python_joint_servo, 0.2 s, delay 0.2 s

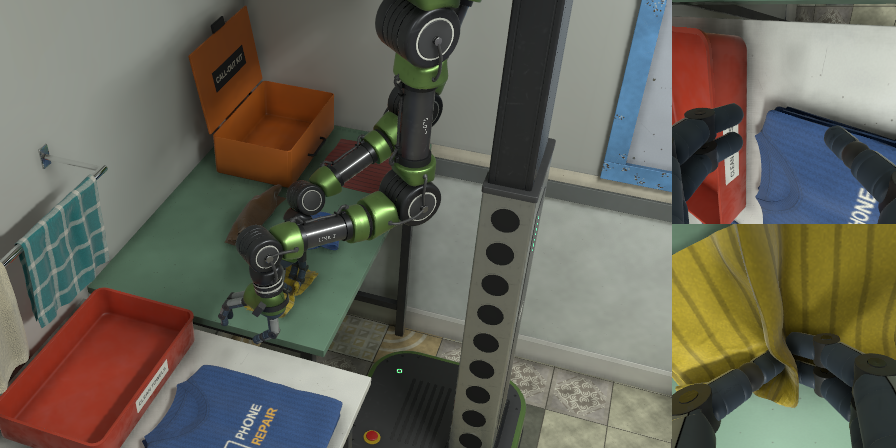R joints -54 15 56 24 -36 143, 355 208 18, 0 -1 -100, -23 -97 1, 0, tips 0 -8 142, 12 10 145, -12 9 145. L joints 49 -7 101 -8 -101 -50, 351 471 121, 50 0 -87, -87 0 -50, 59, tips 0 39 146, 12 -37 146, -12 -38 146. Torso joints 799. Base. Camera -278 1647 1401, 27 -75 -60, -94 -34 1
right.servo_j([-0.951, 0.256, 0.986, 0.412, -0.629, 2.496])
right.gripper.move(0.000)
right.move_thumb(0.000, -0.008, 0.142)
right.move_index(0.012, 0.010, 0.145)
right.move_middle(-0.012, 0.009, 0.145)
left.servo_j([0.848, -0.128, 1.770, -0.135, -1.760, -0.867])
left.gripper.move(0.059)
left.move_thumb(0.000, 0.039, 0.146)
left.move_index(0.012, -0.037, 0.146)
left.move_middle(-0.012, -0.038, 0.146)
torso.move(0.799)
base.move(0.000, 0.000, 0.000)

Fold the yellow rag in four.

right.servo_j([-0.963, 0.233, 1.033, 0.365, -0.629, 2.535])
right.move_thumb(0.000, 0.005, 0.136)
right.move_index(0.012, -0.002, 0.140)
right.move_middle(-0.012, -0.002, 0.140)
left.servo_j([0.848, -0.129, 1.771, -0.135, -1.761, -0.867])
left.gripper.move(0.060)
left.move_thumb(0.000, 0.038, 0.146)
left.move_index(0.012, -0.038, 0.146)
